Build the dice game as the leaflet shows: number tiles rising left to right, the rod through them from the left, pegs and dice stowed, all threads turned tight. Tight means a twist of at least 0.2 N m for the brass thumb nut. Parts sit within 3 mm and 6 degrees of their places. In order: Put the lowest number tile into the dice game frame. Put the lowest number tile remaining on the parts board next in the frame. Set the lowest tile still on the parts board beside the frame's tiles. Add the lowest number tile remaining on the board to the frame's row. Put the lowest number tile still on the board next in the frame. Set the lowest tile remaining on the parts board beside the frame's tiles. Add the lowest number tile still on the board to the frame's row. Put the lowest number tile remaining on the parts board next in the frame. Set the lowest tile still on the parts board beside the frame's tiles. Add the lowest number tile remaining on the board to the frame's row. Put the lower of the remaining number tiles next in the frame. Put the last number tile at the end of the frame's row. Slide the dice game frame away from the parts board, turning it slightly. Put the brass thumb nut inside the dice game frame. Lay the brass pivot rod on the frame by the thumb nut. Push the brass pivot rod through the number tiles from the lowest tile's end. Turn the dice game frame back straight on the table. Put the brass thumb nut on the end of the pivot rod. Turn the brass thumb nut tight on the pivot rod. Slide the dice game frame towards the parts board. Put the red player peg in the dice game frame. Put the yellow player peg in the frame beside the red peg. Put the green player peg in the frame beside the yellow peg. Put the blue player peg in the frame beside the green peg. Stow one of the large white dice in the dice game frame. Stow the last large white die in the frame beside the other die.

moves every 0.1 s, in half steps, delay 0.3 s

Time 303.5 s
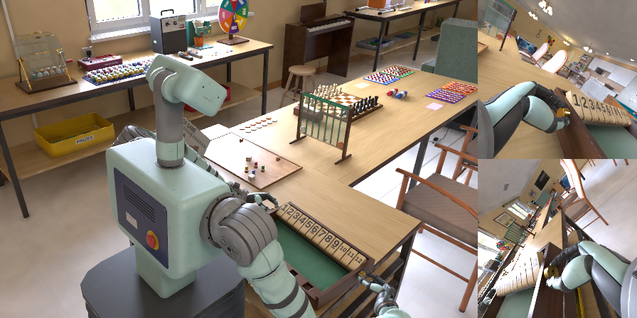C530 R600730475439501580575534557009t509524605i517553605m506538559e544700399 L536730559559521422420500439015t513476604i520448605m505448606e444669567

Rt502495500i498504500
Rt498497500i502503500
Rt492499500i507500500
Rt488503500i512497500
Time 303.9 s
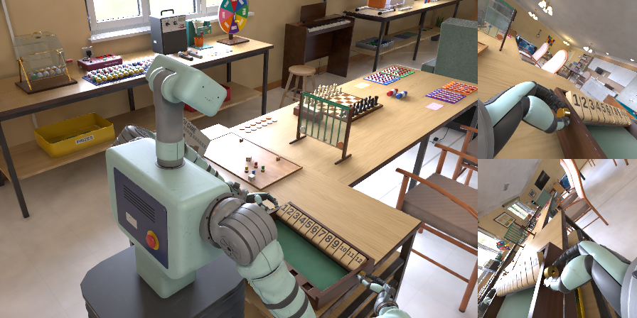C530 R600730475439501580575534557014t512521605i513557605m506538559e544700399 L536730559559521422420500439015t513476604i520448605m505448606e444669567

Rt487506500i512494500
Rt494508499i507493499
Rt503512499i499489498
Rt511516497i493485495
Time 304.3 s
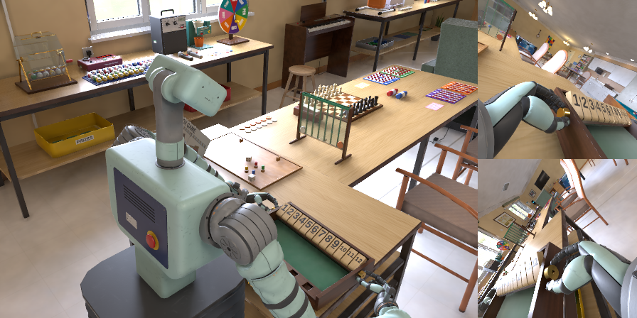C530 R600730475439501580575534557015t503520605i522557606m506538559e544700399 L536730559559521422420500439015t513476604i520448605m505448606e444669566

Rt512516497i491484494
Rt514510498i493487495
Ri493487495
Rt514511497i494487494
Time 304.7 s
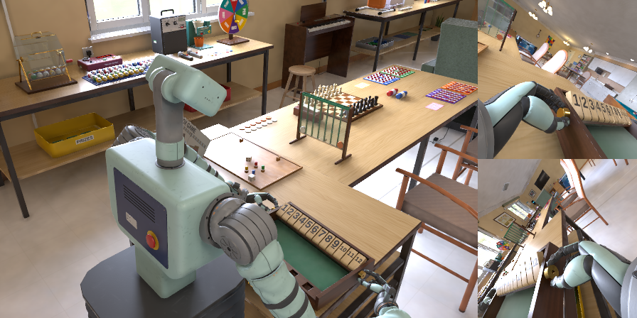C530 R600730475439501580575534557002t501529604i525549605m506538559e544700399 L536730559559521422420500439015t512476604i520448605m505448606e444669566

Rt513513496i493486494
Rt513514495
Rt513516494i495485493 Li499506498m499506497
Ri496484493
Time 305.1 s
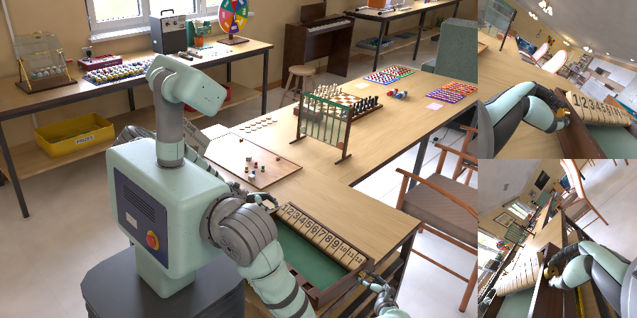C530 R600730475439501580575534557006t504526605i522551605m506538559e544700399 L536730559559521422420500439015t513476604i520448605m505448606e444669567

hold
Ri499483494
Rt502513496i500487496
Rt501503499i500497499
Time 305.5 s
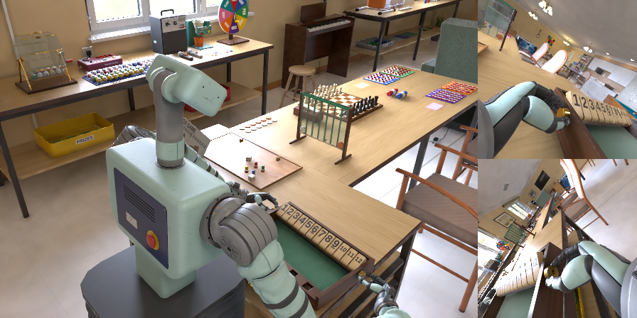C530 R600730475439501580575534557010t511523605i515554605m506538559e544700399 L536730559559521422420500439015t513476604i520448605m504449606e444669567

Rt500495500i499504500
Ri500504500
hold
hold
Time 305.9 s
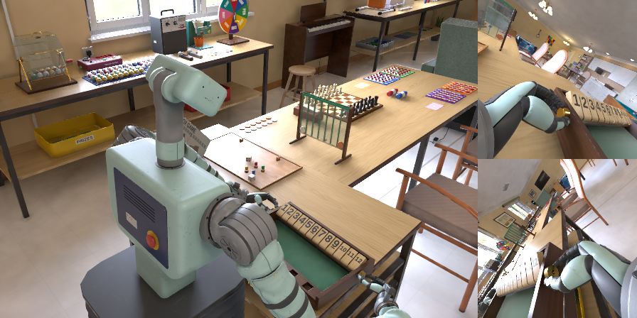C530 R600730475439501580575534557012t512522605i513555605m506538559e544700399 L536730559559521422420500439015t513476604i520448605m504449606e444669567

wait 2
Ri500501500m500499502
Rm499499504
hold
Rt500506500i500495500
Lt499488496
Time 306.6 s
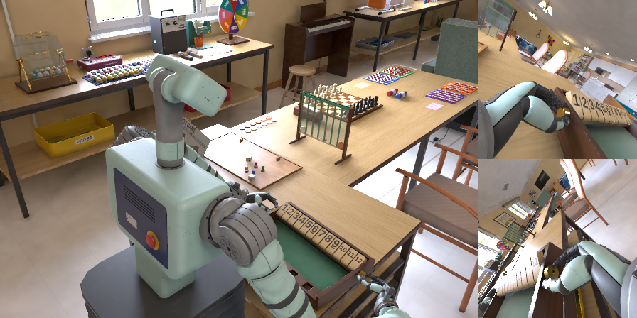C530 R600730475439501580575534557017t513518605i513559605m506537560e544700399 L536730559559521422420500439015t513476604i520448605m504449606e444669566

Rt500506500i500494500
Rt500501500i500498500
Rt501507498i501493498m500500499
Rt501513496i502487496m500500497
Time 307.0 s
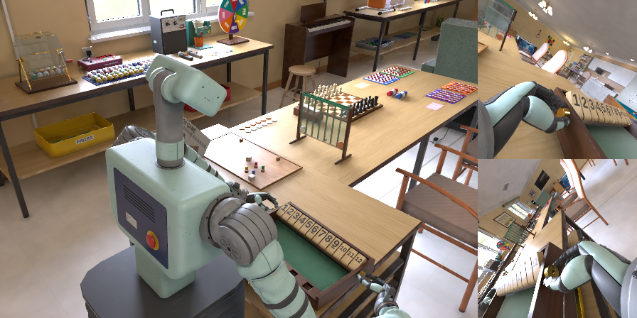C530 R600730475439501580575534557012t513522605i513556606m505537562e544700399 L536730559559521422420500439015t513476604i520448605m504449606e444669566

Rt501517494i502483494
Rt501516495m500500497
Rt501517495m500500497
hold
Rm500500497
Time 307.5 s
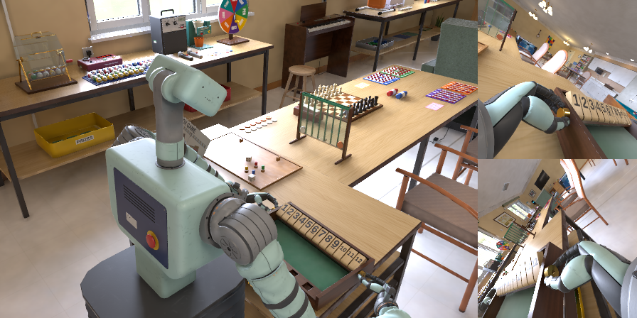C530 R600730475439501580575534557010t513524604i513555605m505537560e544700399 L536730559559521422421500439015t513476604i520448605m504449606e444669567

hold
hold
Rm500500498
hold
hold
Rm500501498
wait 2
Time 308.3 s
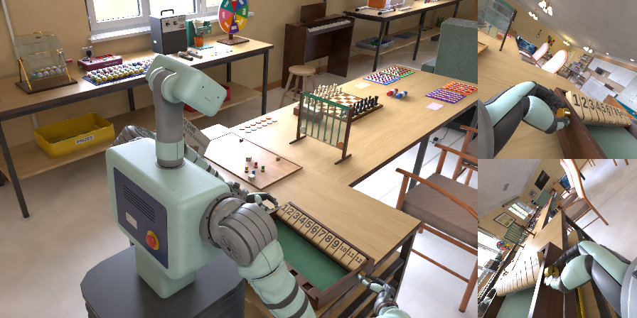C530 R600730475439501580575534557010t513524604i513555605m505537554e544700399 L536730559559521422421500439015t513476604i520448605m504449606e444669566

hold
Lt498487496
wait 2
Rt501510497i502490497m500500501 Lm501506497
Rt500497500i500503500m500500502
Rt499495500i501505500
Rt494497500i505503500m500500502
Rt489501500i510499500m500500502
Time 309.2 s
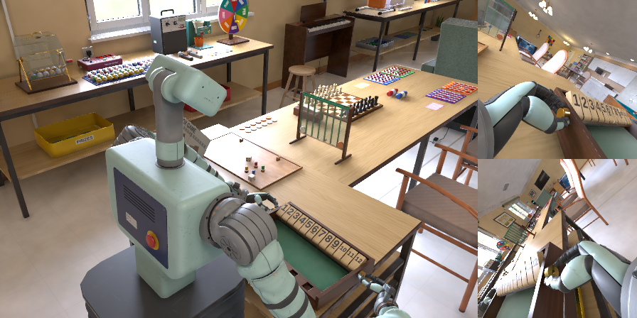C530 R600730475439501580575534557011t513523604i513555605m505538553e544700399 L536730559559521422421500439015t512476604i520448605m505448606e444669567

Rt487505500i513495500
Rt491507500i509493500m500500502
Rt499510500i502491499
Rt508514499i494486497
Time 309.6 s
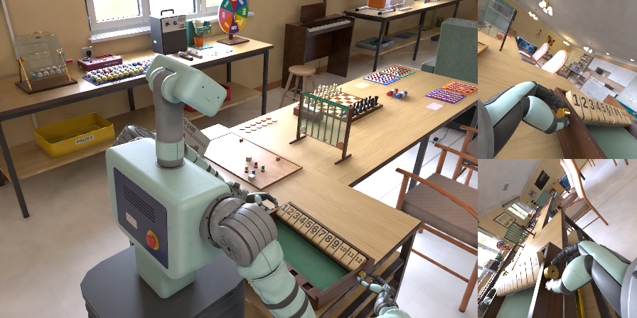C530 R600730475439501580575534557015t504520604i520558605m505538555e544700399 L536730559559521422421500439015t512476604i520448605m506448606e444669566

Rt513516497i492484494 Lt500487496
Rt514510498i493487495
Rt514510498
Rt514511497i493487494m500500501
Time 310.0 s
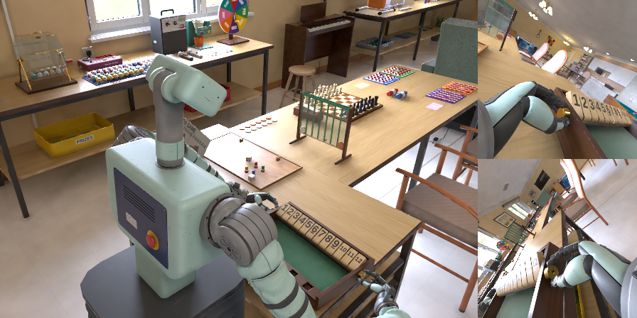C530 R600730475439501580575534557002t501529605i525549605m505538557e544700399 L536730559559521422421500439015t512476604i520448605m506448606e444669566

Rt513513496
Rt514514495i494486493
Rt513516494i494485493
Rt513517494
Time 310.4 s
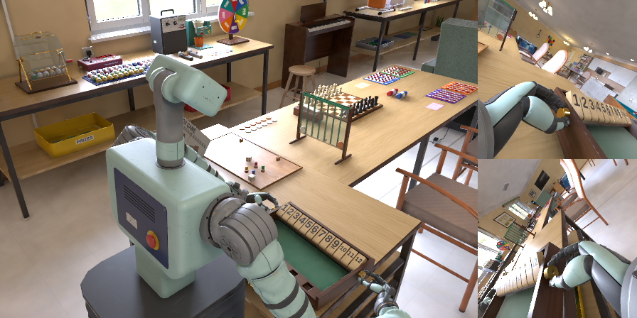C530 R600730475439501580575534557005t504526605i522551606m505538558e544700399 L536730559559521422421500439015t512476604i520448605m506448605e444669567

Ri497484494
hold
Rt503500499i498501500
Rt502497499i499504500 Lt501487496m499507497
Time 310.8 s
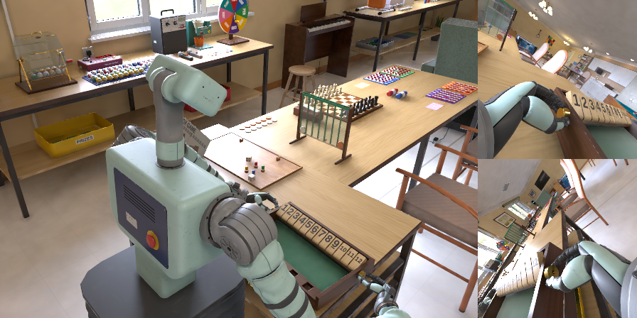C530 R600730475439501580575534557010t510523605i515554605m505538558e544700399 L536730559559521422421500439015t512476604i520448605m506448605e444669567

Rt501496500i499504500
Rt497497500i502503500
Rt490500500i508500500
Rt486504500i513496500
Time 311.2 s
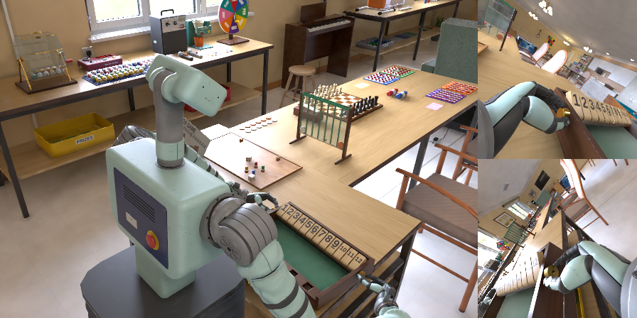C530 R600730475439501580575534557014t514521604i512557605m505538558e544700399 L536730559559521422421500439015t512476604i520448605m505448605e444669567

Rt487507500i512494500
Rt495509500i506492499
Rt505513499i498488497
Rt512516498i492484495
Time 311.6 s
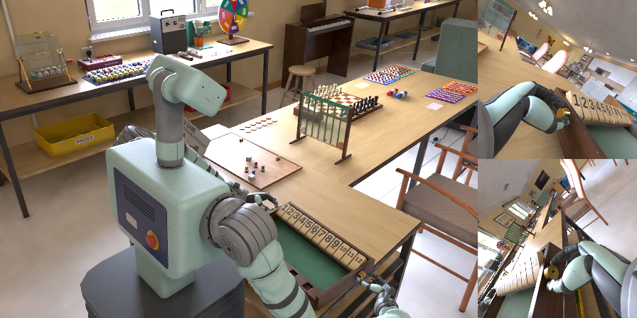C530 R600730475439501580575534557013t502521605i523557606m505538558e544700399 L536730559559521422421500439015t512476604i520448605m505448605e444669566

Rt515511498
hold
Ri494487495
Rt513513496i494486494
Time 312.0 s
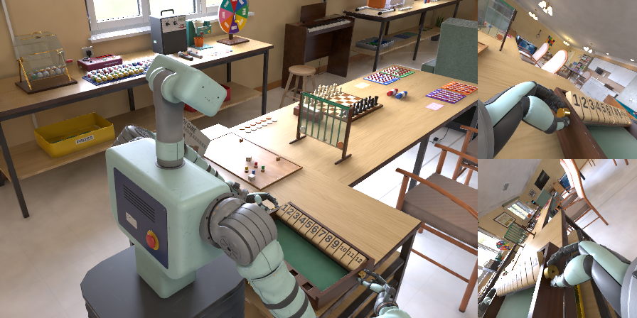C530 R600730475439501580575534557002t501529605i524550605m505538558e544700399 L536730559559521422421500439015t512476604i520448605m505448605e444669566

Rt513514495i493486493
hold
Rt513516494
Rt512518494i498484494
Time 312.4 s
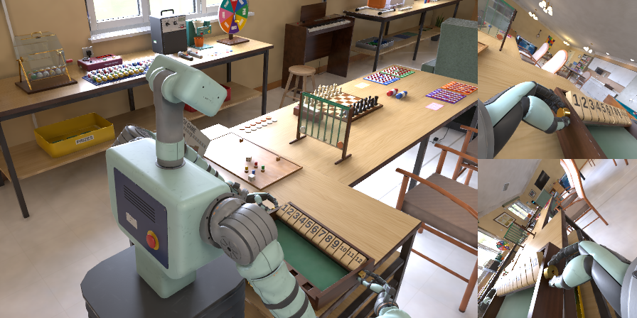C530 R600730475439501580575534557006t504526605i522551606m505538558e544700399 L536730559559521422421500439015t513476604i520448605m505449605e444669567

hold
Rt505500500i496501500
Rt504498500i497503500
Rt503496500i497504500
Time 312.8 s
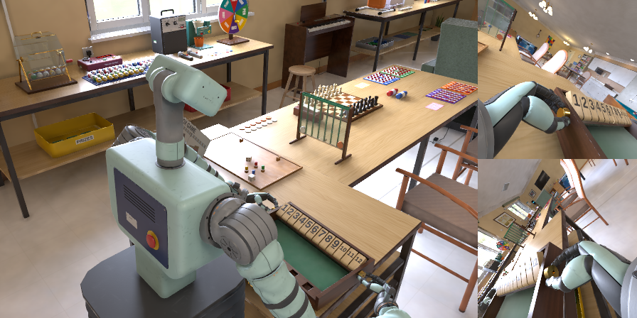C530 R600730475439501580575534557010t510523605i516554605m505538558e544700399 L536730559559521422421500439015t513476604i520448605m505449605e444669567

Rt500497499i500503499
Rt493499500i505501500
Rt487503500i511498500
Rt485506500i513494500
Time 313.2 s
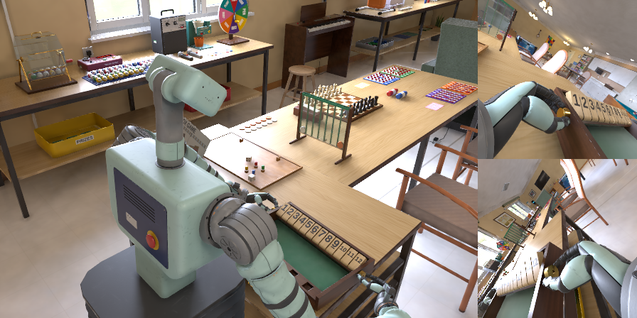C530 R600730475439501580575534557015t514520605i512558606m505538558e544700399 L536730559559521422421500439015t513476604i520448605m505449605e444669566

Rt491508500i509493500
Rt501511499i501490498
Rt510515498i494486496
Rt513516497i492484494
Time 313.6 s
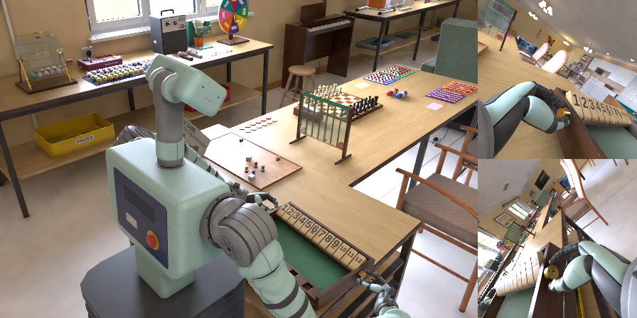C530 R600730475439501580575534557011t500523605i525555605m505538558e544700399 L536730559559521422421500439015t513476604i520448605m505449605e444669566

Rt514510499i493487496
Rt514510498
Rt514511497i493487494 Lt499487496
Rt513513496
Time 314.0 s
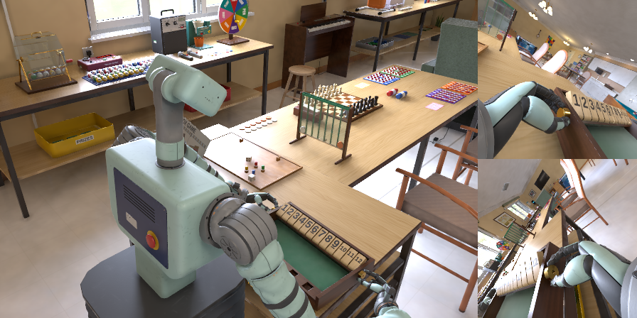C530 R600730475439501580575534557002t501529605i525550605m505538558e544700399 L536730559559521422421500439015t513476604i520448605m505449605e444669566

Rt513515495i494486493
Rt513516494
Rt513517494i496484494
hold
